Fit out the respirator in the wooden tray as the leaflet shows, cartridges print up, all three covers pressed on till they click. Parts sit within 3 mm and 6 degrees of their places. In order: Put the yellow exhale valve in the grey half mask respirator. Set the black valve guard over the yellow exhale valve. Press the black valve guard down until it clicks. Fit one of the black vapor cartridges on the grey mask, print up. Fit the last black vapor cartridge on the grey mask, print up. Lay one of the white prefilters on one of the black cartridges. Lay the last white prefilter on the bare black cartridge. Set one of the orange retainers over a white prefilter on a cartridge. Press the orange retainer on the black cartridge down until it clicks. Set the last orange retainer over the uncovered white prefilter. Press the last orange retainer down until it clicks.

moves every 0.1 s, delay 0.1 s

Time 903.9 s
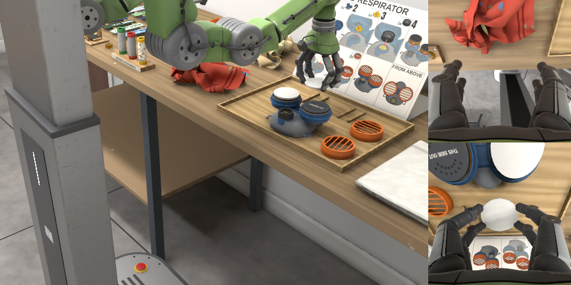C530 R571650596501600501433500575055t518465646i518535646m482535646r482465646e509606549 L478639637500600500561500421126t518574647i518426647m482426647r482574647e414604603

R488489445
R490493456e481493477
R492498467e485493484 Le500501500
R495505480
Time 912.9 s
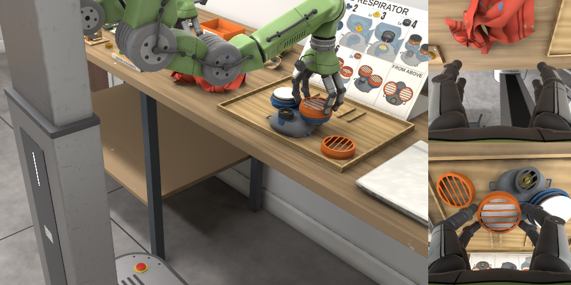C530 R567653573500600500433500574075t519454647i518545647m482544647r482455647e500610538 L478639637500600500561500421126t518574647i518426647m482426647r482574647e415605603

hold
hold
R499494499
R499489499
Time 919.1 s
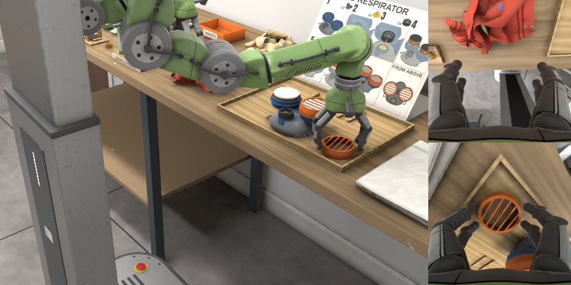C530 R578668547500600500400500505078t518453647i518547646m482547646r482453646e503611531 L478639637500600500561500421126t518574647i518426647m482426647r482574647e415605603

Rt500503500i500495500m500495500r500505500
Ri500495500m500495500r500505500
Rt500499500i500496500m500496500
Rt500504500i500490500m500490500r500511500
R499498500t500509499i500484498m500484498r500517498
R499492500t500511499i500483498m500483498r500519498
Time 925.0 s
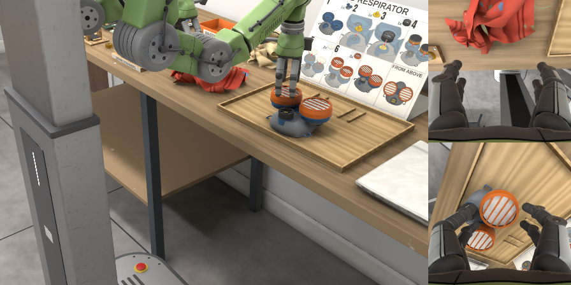C530 R550649591500600501523500597079t519453647i518547647m482547647r482452647e495610542 L478639637500600500561500421126t518574647i518426647m482426647r482574647e415604603

Rt500508500i500491500m500492500r500508500
Rt500512500i500488500m500488500r500512500
Rt500510500i500489500m500489500r500512500
Rt500504500i500495500m500495500r500505500
Ri500499500
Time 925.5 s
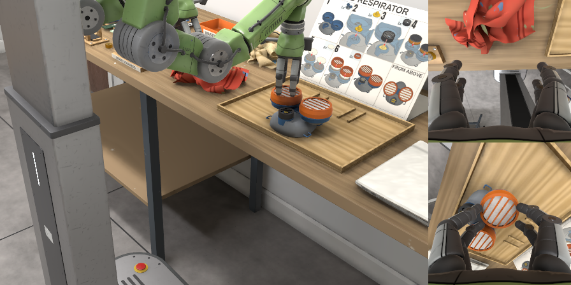C530 R550649591500600501523500597056t519464647i518536647m482536647r482464647e495610542 L478639637500600500561500421126t518574647i518426647m482426647r482574647e415604603

Rt500505499i500493499m500493499r500506499
Rt500502500i500498500m500498500r500502500
Rt500504499i500494499m500494499r500506499
Rt500499500i500502500m500502500r500499500
R499500499
R499505499i500503501
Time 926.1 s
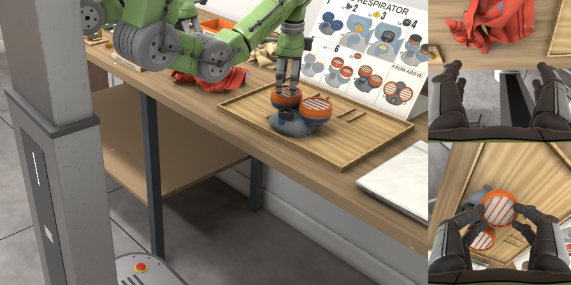C530 R550649591500600501523500597050t519466646i518533646m482533646r482467646e495610542 L478639637500600500561500421126t518574647i518426647m482426647r482574647e415604603

R498509499
R498511499e497504498
R498514499r500500501e497504498
R498516498e497505498
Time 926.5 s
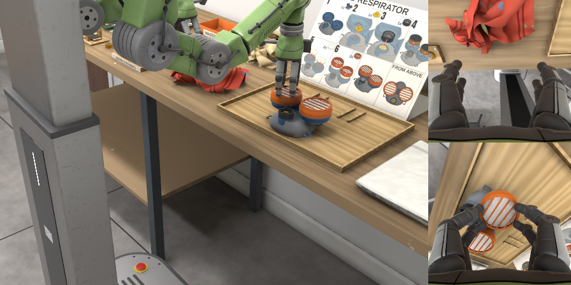C530 R550651591501600501523499597052t519465646i518533646m482534646r482466645e495611541 L477639637500600500561500421126t518574647i518426647m482426647r482574647e415604603

R498518498499500501500t500501500m500500501r500500502
R499518498
R499517498r500500503
R499512498t500501501
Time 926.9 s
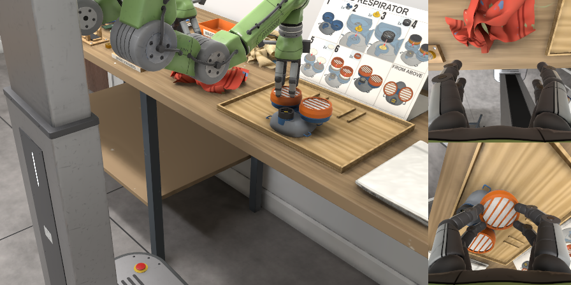C530 R550651591502600501523499597052t519466646i518534646m482534646r482466645e494611541 L477639637500600500561500421126t518574647i518426647m482426647r482574647e415605603

R499506498i500501502
R499500498r500500503
R499494499t500498500i500504502m500503501r500496503
R499491499t500491500i500511501m500509500r500489502
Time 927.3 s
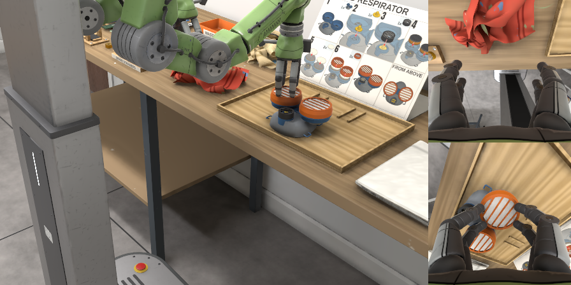C530 R550650590500600500523500597053t519466647i518535648m482534647r482466648e494610541 L478639637500600500561500421126t518574647i518426647m482426647r482574647e415605603

R498489499t500489500i500512500m500511500r500487500
Ri500508498r500492498
R499497499i500503499
Rt500499499
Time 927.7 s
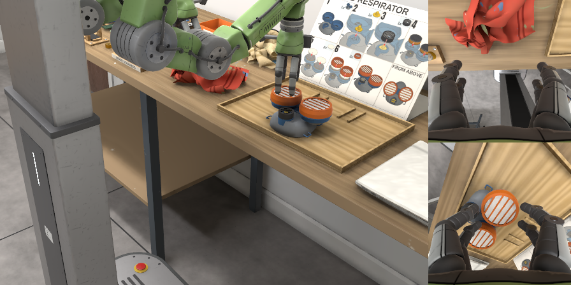C530 R549647590500600500523500597073t519456647i518545647m482545647r482455647e495608541 L478639637500600500561500421126t518574647i518426647m482426647r482574647e415604603

hold
hold
hold
R498492500t500494501i500506500m500506500r500494500
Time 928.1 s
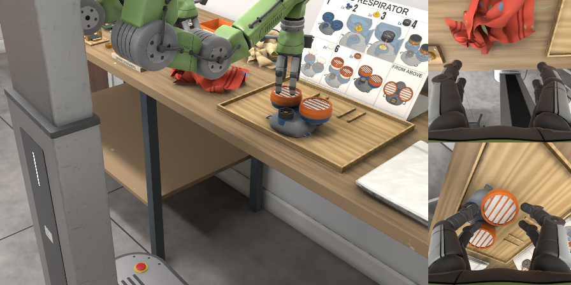C530 R550647590500600500523500597074t519455646i518545647m482545647r482455647e495608542 L478639637500600500561500421126t518574647i518426647m482426647r482574647e415604603

R497485501t500488501i500511500m500511500r500489500
R492476508t500484500i500516500m500516500r500484500
R485471515t500483499i500518499m500518499r500482499
R478472524t500482499i500519499m500518499r500482499
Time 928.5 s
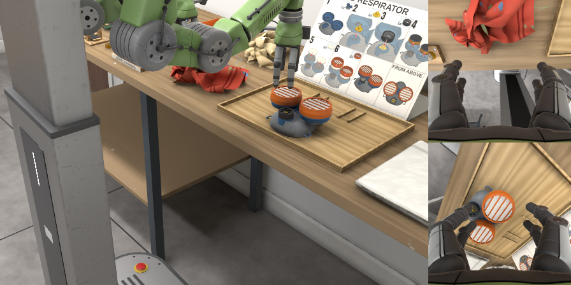C530 R547639594500600500523500597104t519440647i518560647m482560647r482440647e495602543 L478639637500600500561500421126t518574647i518426647m482426647r482574647e415604603

R474479529t500489500i500514499m500514499r500486499
R474484529t500492500r500492500
R477487525
R483490518
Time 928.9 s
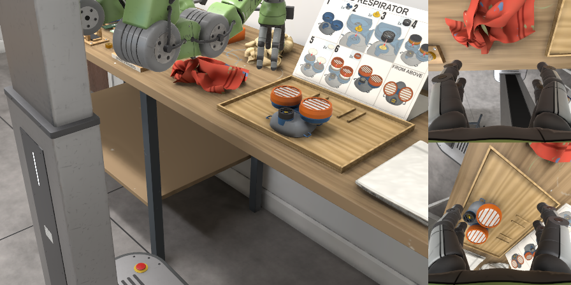C530 R536631605500600500523500597126t519426647i518574646m482574646r482426646e493597548 L478639637500600500561500421126t518574647i518426647m482426647r482574647e415604603

R489494511
R495497504
R498499500
hold
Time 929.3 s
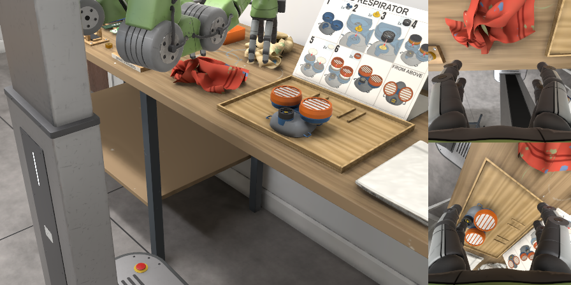C530 R534630608500600500523500597126t519426647i518574646m482574646r482426647e493595549 L478639637500600500561500421126t518574647i518426647m482426647r482574647e415604603

hold
hold
hold
hold
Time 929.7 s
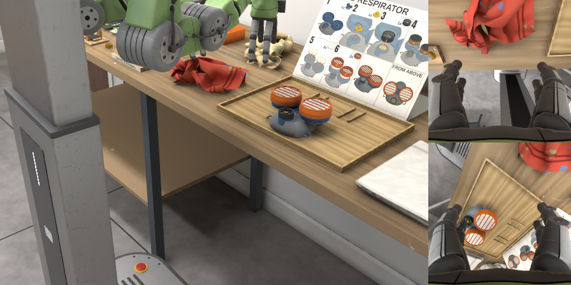C530 R534630608500600500523500597126t519426647i518574646m482574646r482426647e493595549 L478639637500600500561500421126t518574647i518426647m482426647r482574647e415604603

hold
hold
hold
hold
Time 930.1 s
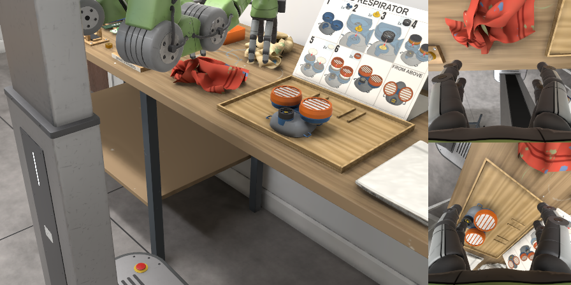C530 R534630608500600500523500597126t519426647i518574646m482574646r482426647e493595549 L478639637500600500561500421126t518574647i518426647m482426647r482574647e415604603

done
